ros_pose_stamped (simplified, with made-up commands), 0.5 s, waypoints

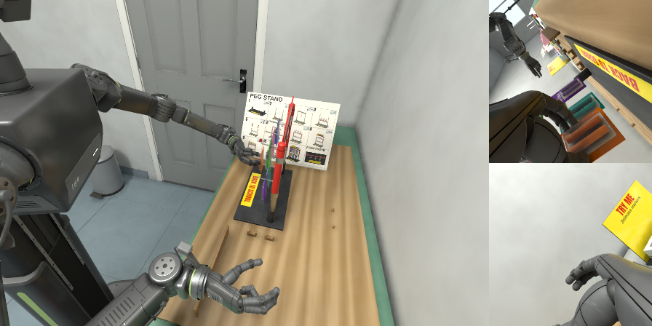R 513 -248 230, 95 31 7, 31 -95 0, 54, tips 12 6 105, 20 73 105, 5 72 105, -8 34 55, -18 32 50. L 600 304 114, 93 -36 -7, 36 93 0, 32, tips 12 -18 104, 19 -62 105, 5 -62 105, -9 -36 47, -18 -35 43. Base. Camera 424 -491 706, 12 79 -60, 99 -12 4
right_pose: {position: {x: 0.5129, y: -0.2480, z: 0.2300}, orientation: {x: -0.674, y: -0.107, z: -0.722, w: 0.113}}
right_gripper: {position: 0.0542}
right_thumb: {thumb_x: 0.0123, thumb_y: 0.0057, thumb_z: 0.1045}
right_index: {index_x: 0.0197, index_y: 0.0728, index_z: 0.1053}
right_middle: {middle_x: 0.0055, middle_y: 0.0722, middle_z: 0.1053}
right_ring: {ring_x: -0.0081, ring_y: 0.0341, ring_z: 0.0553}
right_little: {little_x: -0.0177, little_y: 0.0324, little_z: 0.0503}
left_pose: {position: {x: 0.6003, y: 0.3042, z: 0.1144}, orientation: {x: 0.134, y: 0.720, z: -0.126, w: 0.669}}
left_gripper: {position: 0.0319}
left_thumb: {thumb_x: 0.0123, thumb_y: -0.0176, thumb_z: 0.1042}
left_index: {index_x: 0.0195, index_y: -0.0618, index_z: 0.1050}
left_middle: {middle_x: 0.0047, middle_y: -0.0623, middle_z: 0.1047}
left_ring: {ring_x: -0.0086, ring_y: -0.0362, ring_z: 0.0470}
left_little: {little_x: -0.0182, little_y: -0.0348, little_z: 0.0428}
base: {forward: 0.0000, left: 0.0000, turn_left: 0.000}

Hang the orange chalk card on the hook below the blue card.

right_pose: {position: {x: 0.5129, y: -0.2481, z: 0.2300}, orientation: {x: -0.674, y: -0.108, z: -0.722, w: 0.113}}
right_gripper: {position: 0.0540}
right_thumb: {thumb_x: 0.0123, thumb_y: 0.0056, thumb_z: 0.1045}
right_index: {index_x: 0.0197, index_y: 0.0730, index_z: 0.1053}
right_middle: {middle_x: 0.0054, middle_y: 0.0724, middle_z: 0.1053}
right_ring: {ring_x: -0.0081, ring_y: 0.0342, ring_z: 0.0553}
right_little: {little_x: -0.0175, little_y: 0.0324, little_z: 0.0504}
left_pose: {position: {x: 0.6108, y: 0.3003, z: 0.1154}, orientation: {x: 0.135, y: 0.720, z: -0.135, w: 0.668}}
left_gripper: {position: 0.0172}
left_thumb: {thumb_x: 0.0149, thumb_y: -0.0415, thumb_z: 0.0973}
left_index: {index_x: 0.0181, index_y: -0.0466, index_z: 0.1011}
left_middle: {middle_x: 0.0053, middle_y: -0.0528, middle_z: 0.1022}
left_ring: {ring_x: -0.0089, ring_y: -0.0356, ring_z: 0.0466}
left_little: {little_x: -0.0179, little_y: -0.0348, little_z: 0.0428}
base: {forward: 0.0001, left: 0.0000, turn_left: 0.000}
